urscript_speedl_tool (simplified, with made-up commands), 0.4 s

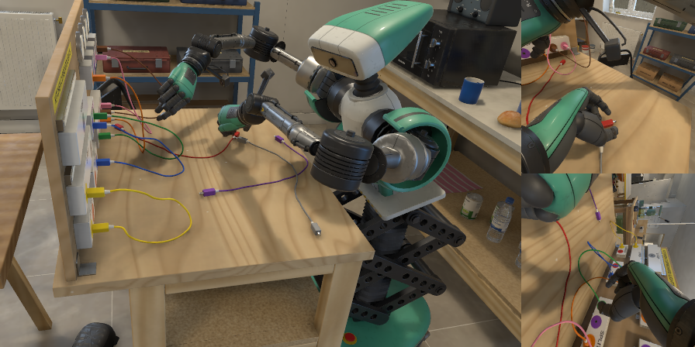R -214 465 1081, -70 69 -19, 26 0 -96, 18, tips 15 24 124, 15 70 125, 6 43 74, -10 40 66, -22 39 59. L -16 534 1189, 21 74 64, 95 -1 -31, 14, tips 15 -26 124, 15 -68 125, 7 -43 74, -10 -40 66, -21 -39 59. Base. Camera 569, 4 50 87, 100 -9 0

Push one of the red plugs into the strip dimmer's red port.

right: speedl(in_tool([0.002, 0.000, 0.000, 0.00, 0.00, 0.00]), a=5)
right: rq_move(207)
right: set_thumb([0.000, 0.000, 0.000])
right: set_index([0.000, 0.000, 0.000])
right: set_middle([0.000, 0.000, 0.000])
right: set_ring([0.000, 0.000, 0.000])
right: set_little([0.000, 0.000, 0.000])
left: speedl(in_tool([-0.043, -0.013, 0.020, 0.00, -0.01, -0.03]), a=5)
left: rq_move(239)
left: set_thumb([0.000, -0.011, 0.000])
left: set_index([0.000, 0.006, 0.000])
left: set_middle([0.000, 0.000, 0.000])
left: set_ring([0.000, 0.000, 0.000])
left: set_little([0.000, 0.000, 0.000])
set_base([0.000, 0.000, 0.000])
